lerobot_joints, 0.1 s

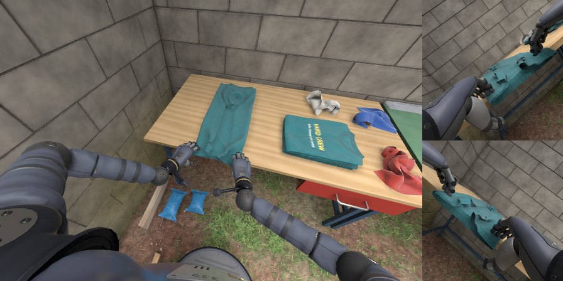R joints 26 20 -73 90 -43 -51 88, 535 16 795, 56 13 -82, 80 20 57, 60, tips 15 10 124, 22 84 125, 3 85 126, -13 85 122, -28 87 109. L joints 52 53 -107 96 -54 -45 131, 539 219 794, 55 -16 -82, -79 23 -57, 60, tips 15 -9 124, 21 -84 125, 4 -85 125, -12 -85 121, -28 -87 109. Torso joints 745. Base. Head 15 50. Camera 124 20 1452, 62 17 -77, 26 -97 0
{"right_j1.pos": 26.1, "right_j2.pos": 19.6, "right_j3.pos": -73.3, "right_j4.pos": 89.7, "right_j5.pos": -43.4, "right_j6.pos": -51.3, "right_j7.pos": 87.7, "right_grip.pos": 62, "right_thumb_x.pos": 15.2, "right_thumb_y.pos": 9.6, "right_thumb_z.pos": 124.1, "right_index_x.pos": 21.6, "right_index_y.pos": 84.4, "right_index_z.pos": 125.2, "right_middle_x.pos": 3.4, "right_middle_y.pos": 84.7, "right_middle_z.pos": 125.5, "right_ring_x.pos": -12.8, "right_ring_y.pos": 85.4, "right_ring_z.pos": 121.6, "right_little_x.pos": -27.7, "right_little_y.pos": 86.7, "right_little_z.pos": 109.1, "left_j1.pos": 51.5, "left_j2.pos": 53.1, "left_j3.pos": -107.5, "left_j4.pos": 96.4, "left_j5.pos": -54.2, "left_j6.pos": -45.4, "left_j7.pos": 131.2, "left_grip.pos": 63, "left_thumb_x.pos": 15.3, "left_thumb_y.pos": -9.2, "left_thumb_z.pos": 124.4, "left_index_x.pos": 21.0, "left_index_y.pos": -84.2, "left_index_z.pos": 124.6, "left_middle_x.pos": 4.0, "left_middle_y.pos": -84.6, "left_middle_z.pos": 125.1, "left_ring_x.pos": -12.4, "left_ring_y.pos": -85.1, "left_ring_z.pos": 121.4, "left_little_x.pos": -27.9, "left_little_y.pos": -86.7, "left_little_z.pos": 109.1, "t1.pos": 745.4, "forward.pos": 0.0, "left.pos": 0.0, "turn_left.pos": 0.0, "pan.pos": 15.1, "tilt.pos": 50.0}

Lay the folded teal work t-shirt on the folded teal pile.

{"right_j1.pos": 25.9, "right_j2.pos": 19.5, "right_j3.pos": -73.4, "right_j4.pos": 89.8, "right_j5.pos": -43.5, "right_j6.pos": -51.4, "right_j7.pos": 87.6, "right_grip.pos": 61, "right_thumb_x.pos": 15.4, "right_thumb_y.pos": 9.3, "right_thumb_z.pos": 124.1, "right_index_x.pos": 21.8, "right_index_y.pos": 83.0, "right_index_z.pos": 125.1, "right_middle_x.pos": 3.2, "right_middle_y.pos": 82.9, "right_middle_z.pos": 125.5, "right_ring_x.pos": -12.8, "right_ring_y.pos": 85.2, "right_ring_z.pos": 121.6, "right_little_x.pos": -27.8, "right_little_y.pos": 86.9, "right_little_z.pos": 108.8, "left_j1.pos": 51.4, "left_j2.pos": 53.3, "left_j3.pos": -107.5, "left_j4.pos": 96.7, "left_j5.pos": -54.2, "left_j6.pos": -45.4, "left_j7.pos": 131.1, "left_grip.pos": 61, "left_thumb_x.pos": 15.4, "left_thumb_y.pos": -9.2, "left_thumb_z.pos": 124.4, "left_index_x.pos": 21.0, "left_index_y.pos": -82.2, "left_index_z.pos": 125.6, "left_middle_x.pos": 4.1, "left_middle_y.pos": -82.7, "left_middle_z.pos": 125.0, "left_ring_x.pos": -12.4, "left_ring_y.pos": -84.7, "left_ring_z.pos": 121.4, "left_little_x.pos": -27.9, "left_little_y.pos": -86.7, "left_little_z.pos": 109.0, "t1.pos": 745.3, "forward.pos": 0.0, "left.pos": 0.0, "turn_left.pos": 0.0, "pan.pos": 15.0, "tilt.pos": 50.0}
